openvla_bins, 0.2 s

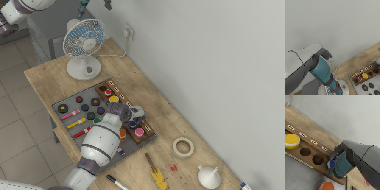R -52 148 1526, -10 61 78, 80 -41 43, 28, tips 21 33 153, 34 82 154, 9 81 154. L -208 -367 1245, -12 60 79, -80 42 -44, 119, tips 21 14 152, 30 -130 154, 6 -130 154. Base. Camera 1371, 12 -60 -79

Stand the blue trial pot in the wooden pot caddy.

128 128 128 128 128 128 30 128 128 128 128 128 128 128 128 128 128 128 128 128 128 128 255 128 128 128 128 128 128 128 128 128 128 128 128
